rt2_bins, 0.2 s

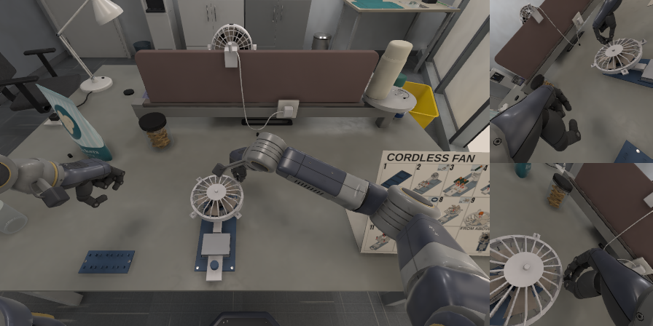R 526 16 97, 0 0 -100, 91 42 1, 2, tips 15 39 124, 24 60 126, 6 52 125, -10 43 56, -22 42 51. L 409 339 172, 1 0 -100, -90 43 0, 9, tips 18 -30 106, 18 -65 108, 7 -43 74, -10 -40 66, -21 -39 60. Base. Head 0 48. Camera 112 1 623, 67 0 -74, 0 -100 0

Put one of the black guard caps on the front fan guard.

0 128 128 130 128 128 128 238 128 125 128 128 131 128 128 131 128 128 128 128 128 128 128 128 128 128 128 128 128 229 128 128 128 128 128 128 128 128 128 128 128 128 128 128 128 128 128 128 128 128
